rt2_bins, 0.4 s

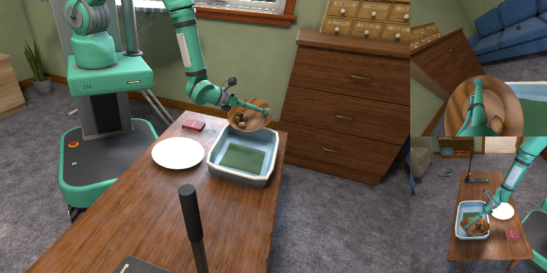R 441 586 576, 17 92 -36, 91 -29 -30, 0. Camera 1123 -33 1022, -75 38 -55, 42 91 5

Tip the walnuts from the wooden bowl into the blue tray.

0 133 118 133 147 182 137 255
